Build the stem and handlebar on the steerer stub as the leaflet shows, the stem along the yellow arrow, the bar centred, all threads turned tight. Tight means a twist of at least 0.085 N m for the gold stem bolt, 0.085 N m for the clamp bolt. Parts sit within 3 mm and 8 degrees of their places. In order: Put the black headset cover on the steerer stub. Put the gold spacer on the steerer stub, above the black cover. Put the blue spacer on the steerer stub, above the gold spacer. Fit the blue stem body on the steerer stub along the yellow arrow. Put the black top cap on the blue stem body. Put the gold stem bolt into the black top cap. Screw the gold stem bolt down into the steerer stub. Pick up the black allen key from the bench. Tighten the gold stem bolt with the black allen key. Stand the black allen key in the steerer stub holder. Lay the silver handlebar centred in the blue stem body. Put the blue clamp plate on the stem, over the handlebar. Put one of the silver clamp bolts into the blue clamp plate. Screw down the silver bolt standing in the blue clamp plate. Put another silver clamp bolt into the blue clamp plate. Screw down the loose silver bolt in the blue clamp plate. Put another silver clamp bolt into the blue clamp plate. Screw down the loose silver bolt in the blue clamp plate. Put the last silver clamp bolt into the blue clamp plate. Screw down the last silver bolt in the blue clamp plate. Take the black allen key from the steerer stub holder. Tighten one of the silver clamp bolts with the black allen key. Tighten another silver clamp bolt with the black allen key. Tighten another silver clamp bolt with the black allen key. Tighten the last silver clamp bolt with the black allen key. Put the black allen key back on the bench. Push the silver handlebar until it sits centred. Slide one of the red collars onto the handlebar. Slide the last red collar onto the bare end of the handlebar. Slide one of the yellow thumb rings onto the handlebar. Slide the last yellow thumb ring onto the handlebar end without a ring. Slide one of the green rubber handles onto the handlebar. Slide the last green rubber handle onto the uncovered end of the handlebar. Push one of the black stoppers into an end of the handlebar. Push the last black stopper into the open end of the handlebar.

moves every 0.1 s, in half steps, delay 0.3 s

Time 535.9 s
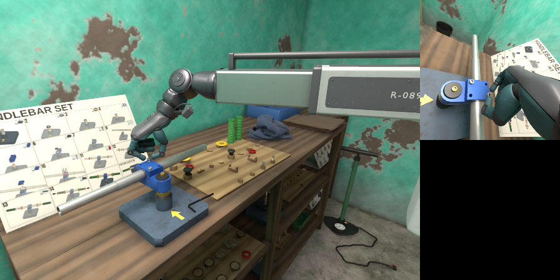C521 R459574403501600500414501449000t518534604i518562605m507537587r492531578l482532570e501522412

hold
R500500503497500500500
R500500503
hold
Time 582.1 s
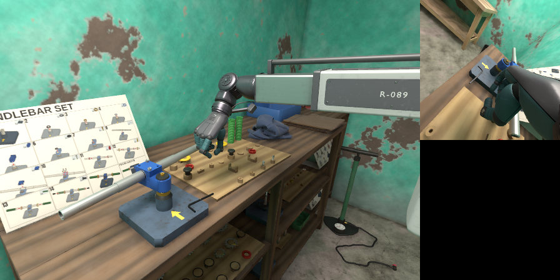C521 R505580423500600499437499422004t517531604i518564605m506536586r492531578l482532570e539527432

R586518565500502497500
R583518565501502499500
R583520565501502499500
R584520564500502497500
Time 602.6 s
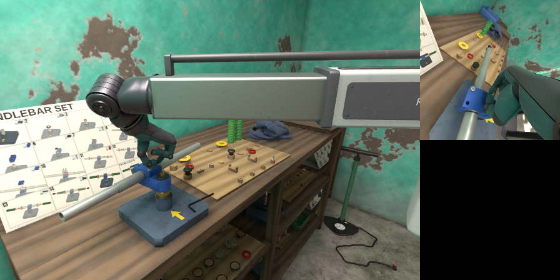C521 R467574395501600500573500568000t516538604i519555603m507533570r492529565l483531557e474522371

Ri499506501m500500506r500500503l500500506
Rt501498500i499505501m500501505l500500505
Rm500502510r499502508l500501509
R501500501500494500500m500502506l500501505
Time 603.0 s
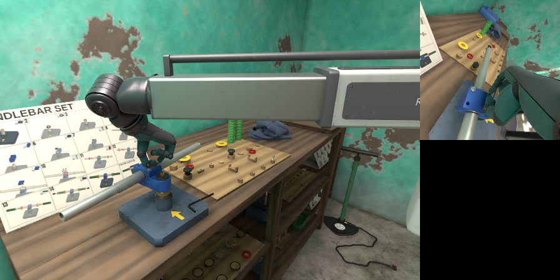C521 R467574396502600499573499569000t516534604i519559604m507533573r492529567l483531558e474522371

R503500503499454501500m500502505r499502506
R501500504499412501500m499501503l500501502
R504500504501394501500m499501503r500501503l500501502
R504500504501390501500m500501503l500501505
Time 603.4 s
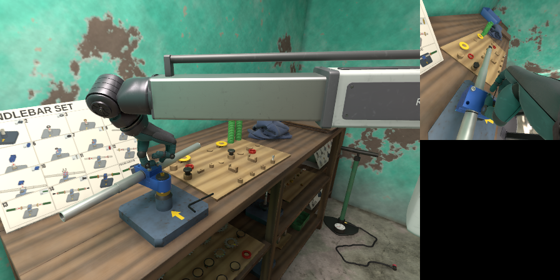C521 R467574396501600499562500578000t517534604i518562604m507535582r491531575l482532565e477522369

R503498506499390501500m500501503
R500498506499390501500l500500502
R500498506500390503500l500500501
R500498506498390504500l500500501
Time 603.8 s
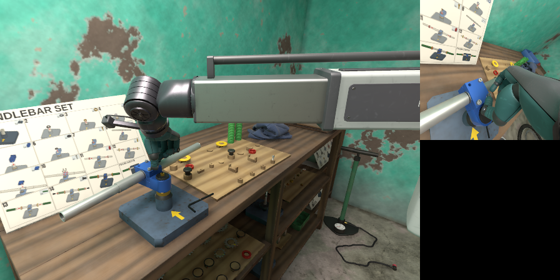C521 R468575396502600499486502599000t517534604i518562604m506536585r491532578l482532569e499522367

R500498506498390504500
R498498507498390504500
R496498507497390503500
R496498507497390503500
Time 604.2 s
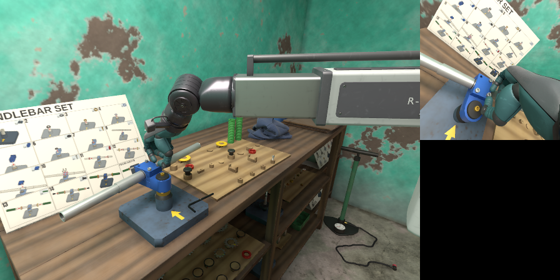C521 R467575397503600499417502556000t517534604i518562604m506536586r491532578l482532570e516522379

R494498505497390503500m500500501
R494498503497390503500
R493498501496388501500
R494496500496396501500
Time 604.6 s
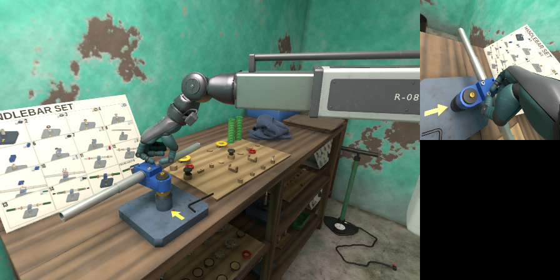C521 R466575397502600500403502476000t517534604i518562604m506536586r491532578l482532570e515522398

R496496501496436501500
R500498503497478500500
hold
R501498501499500499500
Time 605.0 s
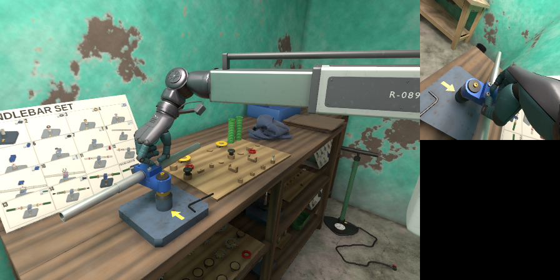C521 R465574397500600500441500419000t517534604i518562604m506536587r491532578l482532570e501522411

hold
hold
R503500500
R506500500t500502500i500498500
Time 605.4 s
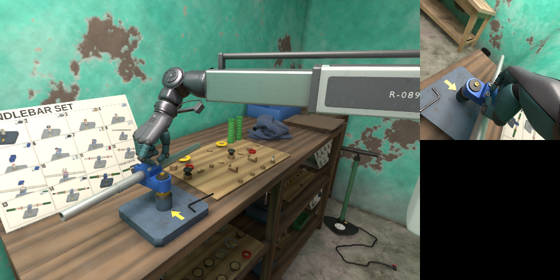C521 R465574397500600499442500418000t517534604i518562604m506536587r491532578l482532570e501522412

R506500500t500505500i501496499
Ri501495499
Ri501495499
Rt500501500i500496499
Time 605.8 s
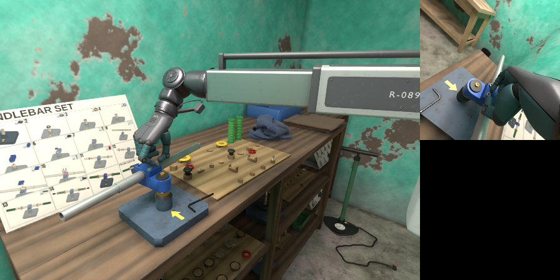C521 R466574396501600499442499419000t517534604i518561604m506536587r491532578l482532570e501522412

Rt500497500i500498500
Rt500500499i500499499m500500499r500499499
Rt501502498i501497498m500499496r500499496l501499497
R501500501500508500500m500498496l501499496
R501500501500546500500t500504498i500496498m500498496r500499496
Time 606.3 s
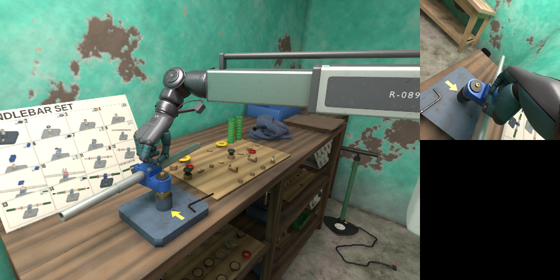C521 R466574396501600499442499419000t517536604i519556603m506536587r491532578l482532570e501522411

R503500503500586500500t500504498i500496498m500498496r500499496l501499496
R504500504500606500500m500498496r500499496l501500496
R504500502500610500500m500499496r500499496
R504500502501610501500m500499496r500499496l501500496
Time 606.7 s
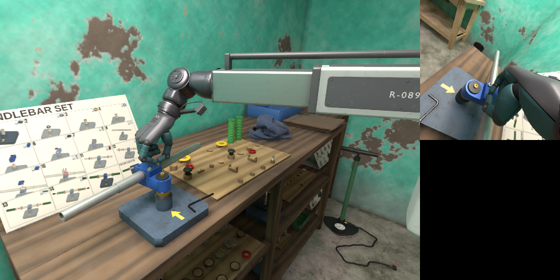C521 R466574397501600499418500442000t518538603i519555602m506534582r492530574l483531566e509522406

R503500500503610500500m500499496r500499496l501500496
R501502499503610500500m500499496r500499496
R501502499501610501500m500499496r500499496l500500497
R501502499503610500500m500500496r500500496
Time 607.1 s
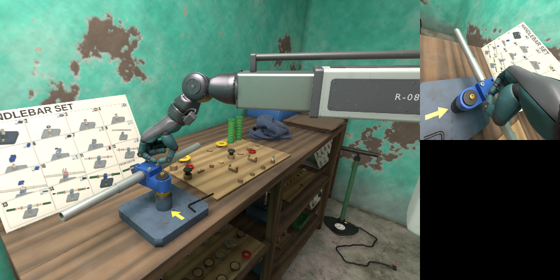C521 R467574397502600498402502522000t518538604i519555603m507532577r492529570l483531560e518521388

R500502500503610500500
R499500499503610500500
R497500500501610499500t501504498m500500497r500500497
R497502500500612497500
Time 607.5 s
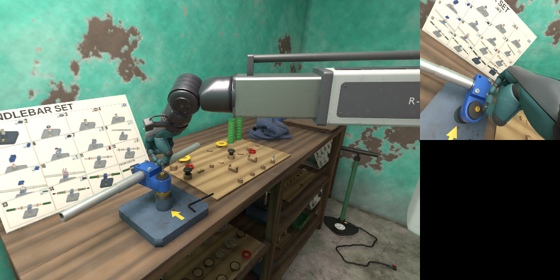C521 R467574396501600498451502587000t517538604i519555603m507532572r492529566l483531557e509522371

R497502500500612497500
R497502500502610496500
R497502503502602496500t501503498
R497500503500564497500t500501499i500499499r500500499
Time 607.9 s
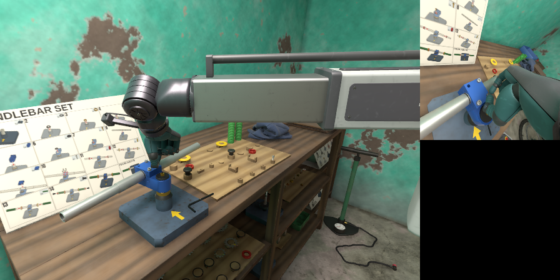C521 R467574396500600498522501598000t517538604i519555603m507532570r492529564l483531557e493522366

Rt500499500i500501500r500500501
R500500503499504499500r500500501
Rt500498500i500501500r500500499
Rt500497500i499504501m500500503r500500503l500500502
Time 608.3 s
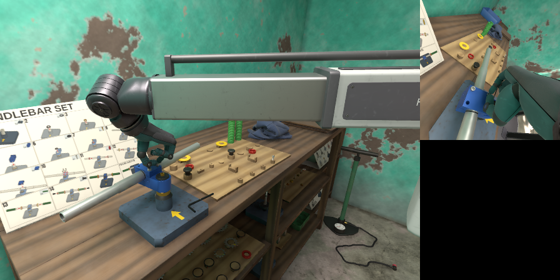C521 R467574395501600500573500569000t517538604i519556603m507532570r492529565l483531557e474522371

Rt501496501i499506501m500502511l500499505
Rt501498500i499505501m500501508r499502509l500501509
Rm500501508l500501506
Rm499503508r499501505l500501504
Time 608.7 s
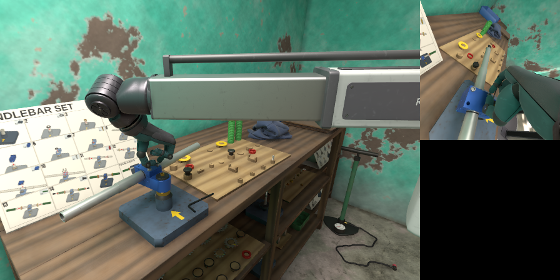C521 R467574395501600499573499568000t517535604i519559604m507532573r492528567l483530559e474522371

R501500504500492500500r500501503l500501506
R501500504499454501500r500501503
R503500503499414501500m500501503r500501503
R503498503500394500500
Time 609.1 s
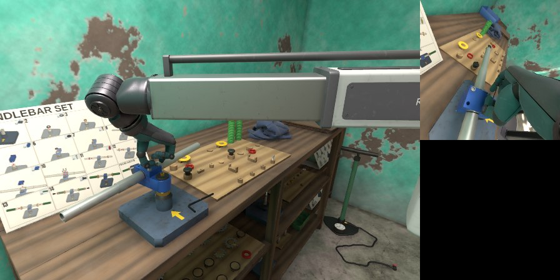C521 R467574395502600499572499569000t518534604i518562604m506534583r491530574l482531565e474522371

R501500504500390500500l500501502
R501500504500390503500
R501498504500390503500
R501498504500388503500
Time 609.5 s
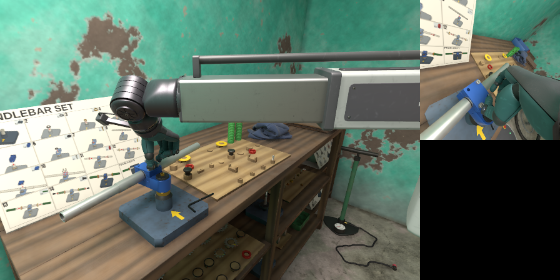C521 R467575396503600499506501600000t518534604i518562604m506536587r491531578l482532570e493522366

R500498506498390504500
R498498504497390503500
R498498504497390503500
R498498504497390503500
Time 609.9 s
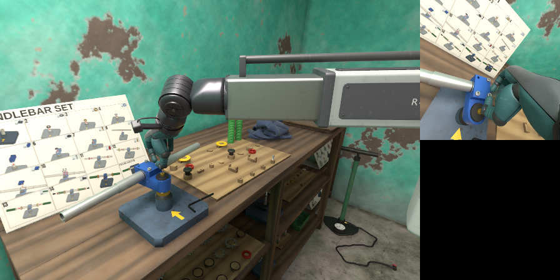C521 R467575396503600499430502571000t518534604i518562604m506536587r491531579l482532570e513522375

R497498506497390503500
R497498506497390503500
R497498503497390503500
R499498501496390501500
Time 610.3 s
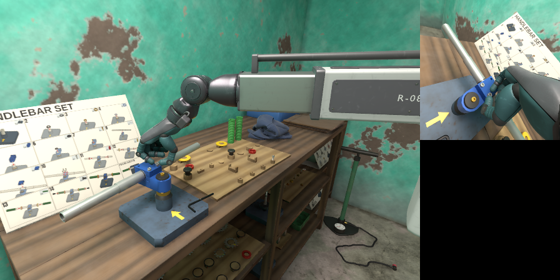C521 R466575396503600500400503496000t518534604i518562604m506536587r491531579l482532570e516522393

R499498501494398500500
R497496503494436500500
R498496504497476500500
R501498501
